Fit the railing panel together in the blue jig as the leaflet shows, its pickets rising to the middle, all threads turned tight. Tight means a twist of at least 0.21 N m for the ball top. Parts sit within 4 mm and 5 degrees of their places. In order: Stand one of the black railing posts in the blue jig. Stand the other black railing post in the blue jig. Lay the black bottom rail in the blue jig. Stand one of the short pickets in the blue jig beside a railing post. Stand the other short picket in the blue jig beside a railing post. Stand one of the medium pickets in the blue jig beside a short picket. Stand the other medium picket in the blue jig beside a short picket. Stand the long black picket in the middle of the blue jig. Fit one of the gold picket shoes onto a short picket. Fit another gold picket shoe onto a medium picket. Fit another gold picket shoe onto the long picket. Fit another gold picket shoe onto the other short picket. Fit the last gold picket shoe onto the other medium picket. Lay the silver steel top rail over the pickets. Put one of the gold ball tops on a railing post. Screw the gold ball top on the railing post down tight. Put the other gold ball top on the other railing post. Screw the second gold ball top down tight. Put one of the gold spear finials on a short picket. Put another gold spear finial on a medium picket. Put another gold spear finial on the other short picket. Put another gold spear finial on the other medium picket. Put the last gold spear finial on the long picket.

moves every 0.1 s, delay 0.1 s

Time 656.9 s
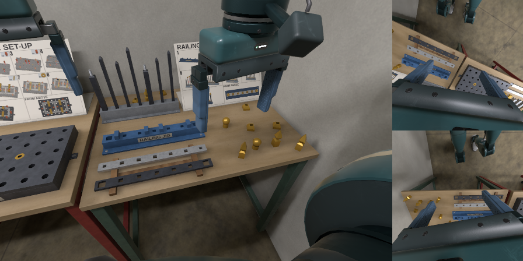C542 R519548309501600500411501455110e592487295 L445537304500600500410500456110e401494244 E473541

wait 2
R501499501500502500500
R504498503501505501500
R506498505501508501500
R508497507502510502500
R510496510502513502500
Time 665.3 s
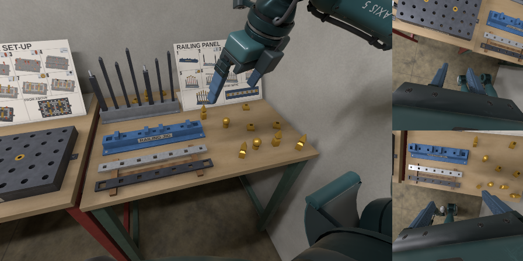C542 R522553339480594527580500560110e603527314 L403553278490594532596500528045e377516192 E473541

B515523487
B519528484
B521531481
B523533480
B524534479
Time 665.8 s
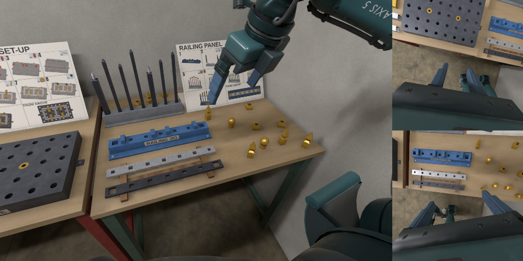C542 R522553339480594527580500560110e603527314 L403553278490594532596500528045e378516192 E473541

B524536479
B524536479
B524535479
B523533479
B522531481
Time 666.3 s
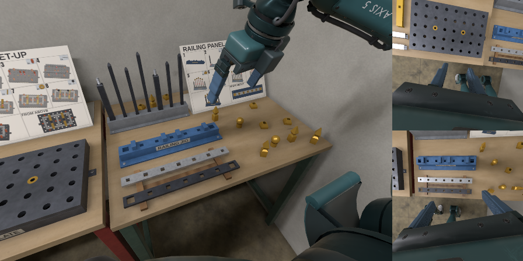C541 R522553339480594527580500560110e604527314 L403553278491594532596500528045e378516192 E473541

B520529483
B516525485
B513520488
B510515491
B507510494
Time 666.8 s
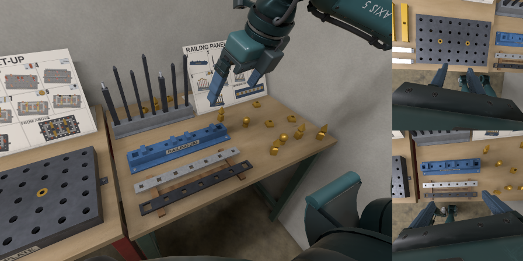C542 R522553339480594527580500560110e604527314 L403553278491594532596500528045e378516192 E473541

hold
hold
hold
hold
hold
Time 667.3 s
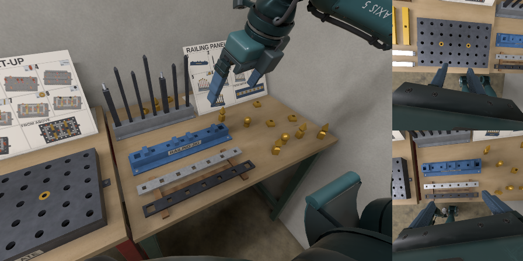C542 R522553339480594527580500560110e603527314 L403553278490594532596500528045e378516192 E473541

R487505506502501501460
R474510512504501502460
R462514517505502503460
R456516520506502504460
R453517522506502504460
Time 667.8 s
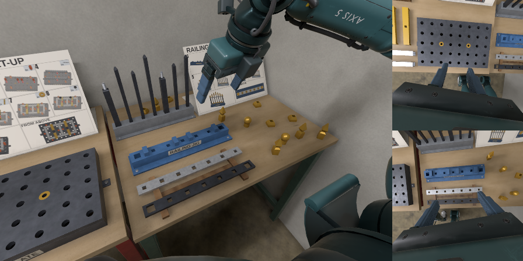C542 R512557343478592532581499559087e597526319 L403553278490594532596500528045e378516192 E473541

R452518522507503504464
R451518522507503505500e462498518
R451517522507502505500
R452517523507502505500
R452518523507503504500
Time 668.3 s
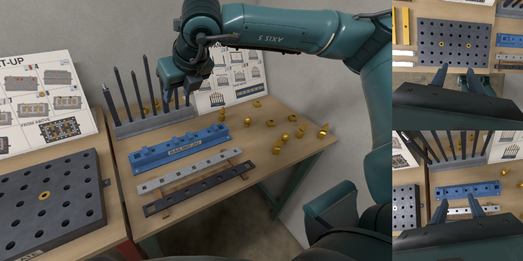C542 R487566354473586543583499555042e577525330 L403553278490594532596500528045e378516192 E473541

R452517522507503504500
R451517522508503505500
R452517523508503505500
R452517523507502504500
R452517522507502504500e454510499
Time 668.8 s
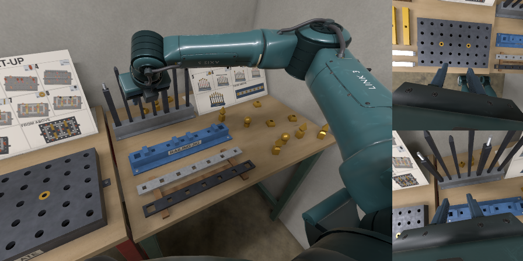C542 R461575366469577555586499551042e553530335 L403553278490594532596500528045e378516192 E473541

R452517522507503505500
R453516522507503505500
R456516521507502504500
R465513517506502503500
R476508512504501503500
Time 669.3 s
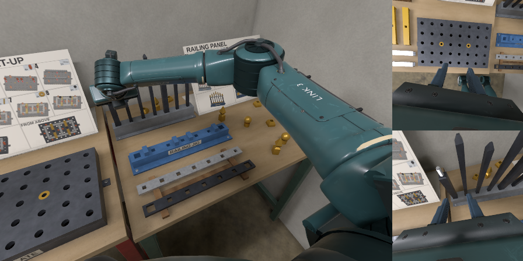C542 R435584377466568565588499547042e528537332 L403552278490594532596500528045e378516192 E473541

R488503506502501502500
R496501502
hold
hold
R497507507501499500500
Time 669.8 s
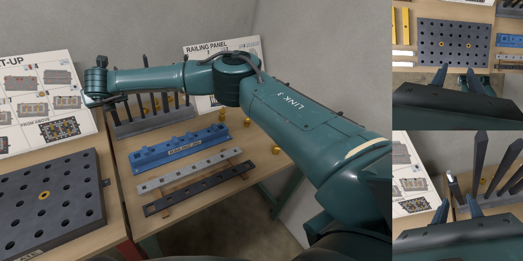C542 R428586380465564568589500546042e521540330 L403552278490594532596500528045e378516192 E473541

R493513514
R491516517
R491515516
R492514514
R494511512
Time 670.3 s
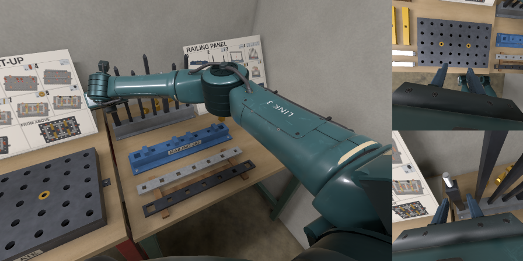C542 R425593386465564568588499547042e516545327 L403552278491594532596500528045e378516192 E473541

R497506508501500500500
hold
R500500500
R500500500500500500460
R500500500500500500460
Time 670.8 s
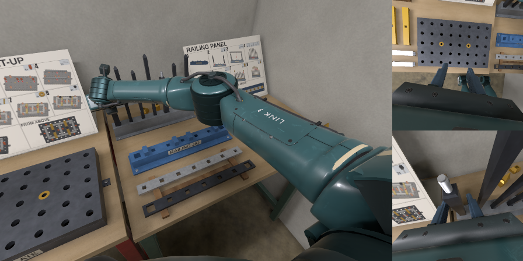C542 R423596390464563569588499547042e512548324 L403552278490594532596500528045e378516192 E473541

R500500500500500500463
hold
hold
hold
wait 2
R500488500
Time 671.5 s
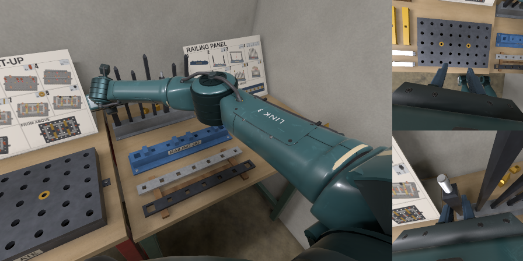C542 R423596390464564569588499547020e512548324 L403552278491594532596500528045e378516192 E473541

R500475500
R499463500
R500461498
R500462497
R503465495
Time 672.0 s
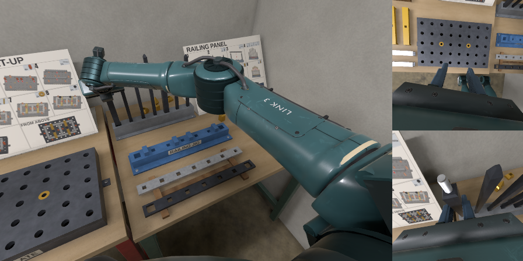C542 R423582389465564568588499547020e513542325 L403552278491594532596500528045e378516192 E473541

R511476484
R521489472e533483514
R527500463e536489515
R530504459e536492512
R530506458
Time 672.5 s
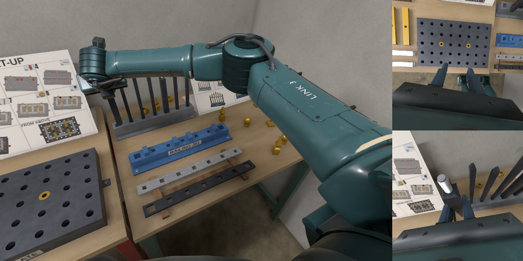C542 R433575376465563569588499547020e525534330 L403553278491594532596500528045e378516192 E473541

R531508458
R529506459
R528506462
R522504470
R515503478
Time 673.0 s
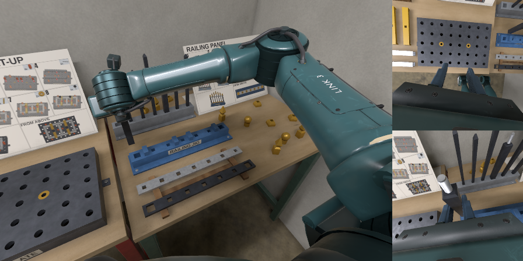C542 R448578356464563568588499547020e540532334 L403552278491594532596500528045e378516192 E473541

R508501488
hold
hold
hold
R500509499e497502500
R500519500e498508501
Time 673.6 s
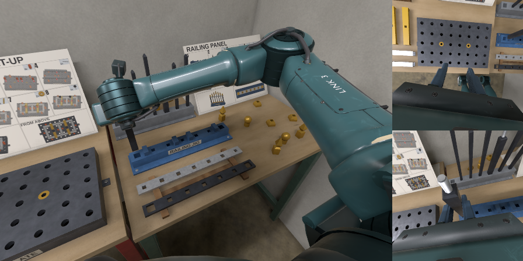C542 R451579351464564568589499547020e542532335 L403552278491594532596500528045e378516192 E473541

R500520500e498510501
R500515500e497508500
R500512499e498507500
R501513499e498508500
R501519500e498509500
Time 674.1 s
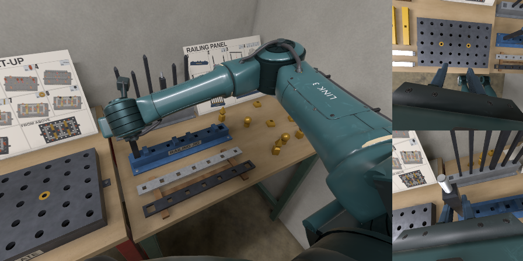C542 R451588352464564568588499547020e541537335 L403553278491594532596500528045e378516192 E473541

R500518500
R500510499
hold
hold
hold
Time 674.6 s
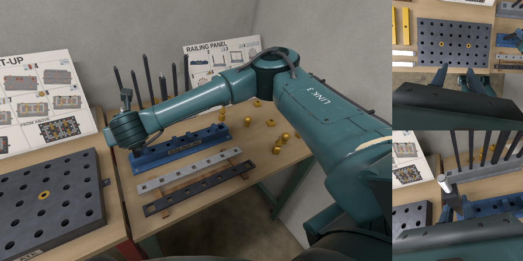C542 R451595352464564568588500547020e541540335 L403552278490594532596500528045e378516192 E473541

R500501500499500500513
hold
hold
hold
R503496495
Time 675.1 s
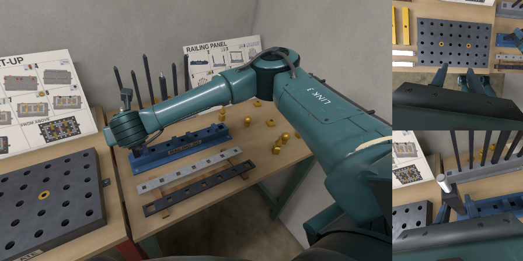C542 R451595352464564568588500547033e541540335 L403552278491594532596500528045e378516192 E473541

R508487486
R515480481500501500509
R523478481
R532484489
R542492503e542491500
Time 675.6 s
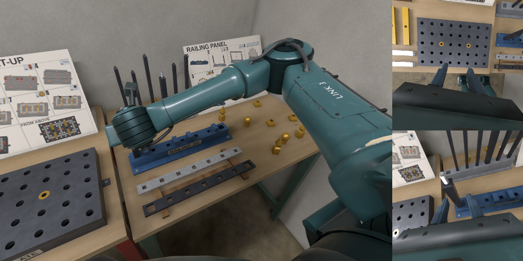C542 R459587344464564568589500546042e545537335 L403552278491594532596500528045e378516192 E473541

R549498513e553495497
R551500516e560498493
R549501520e558501488
R545501526e554501484
R533500534
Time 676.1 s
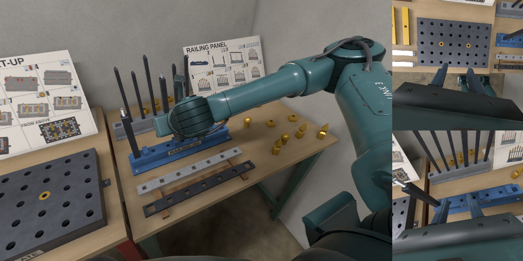C542 R484587352465564568589500546042e573535333 L403553278491594532596500528045e378516192 E473541

R516500543
R498500549
R485501549e484498507
R478501548e474495510
R476500547
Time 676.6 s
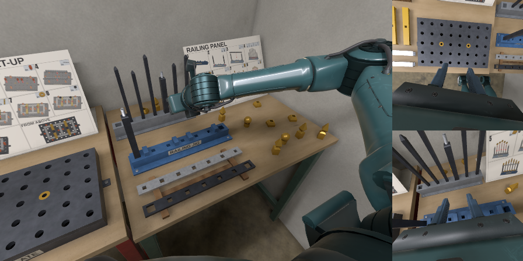C542 R487587376465565568589500546042e581536330 L403553278490594532596500528045e378516192 E473541

R476500546
R476500545
R479501538
R484500529e475499504
R490500517
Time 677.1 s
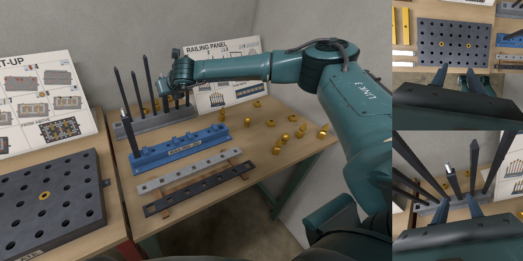C542 R475588399465565568589499546042e564537335 L403553278490594532596500528045e378516192 E473541

R495499507
hold
hold
hold
R496507507
R492513514
